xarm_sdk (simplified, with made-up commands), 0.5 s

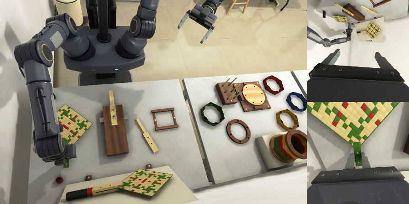R 655 -224 48, 0 0 -100, 0 100 0, 21. L 266 362 368, 67 -67 -31, 70 71 -2, 110. Base. Camera 835 -40 942, -39 25 -88, 20 96 19
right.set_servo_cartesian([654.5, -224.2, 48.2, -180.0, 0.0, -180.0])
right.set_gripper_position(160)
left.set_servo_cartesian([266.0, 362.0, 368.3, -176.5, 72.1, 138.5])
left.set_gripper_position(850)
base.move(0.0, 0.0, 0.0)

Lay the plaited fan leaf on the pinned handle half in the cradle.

right.set_servo_cartesian([634.8, -198.8, 75.1, -179.9, 0.0, -160.0])
right.set_gripper_position(2)
left.set_servo_cartesian([266.0, 362.2, 368.3, -176.7, 72.1, 138.3])
